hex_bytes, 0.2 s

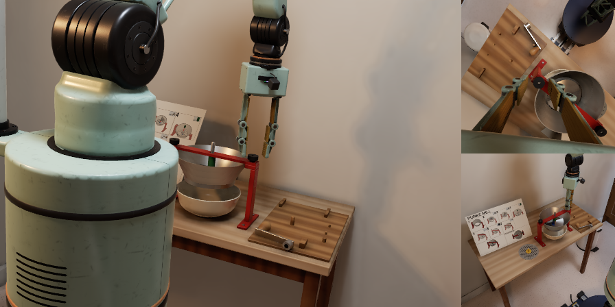R 113 397 1441, 0 100 0, -98 0 -19, 55. Camera 623, 3 28 96, 99 -11 0

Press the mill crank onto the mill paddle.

89B72B7257BD84559BB09
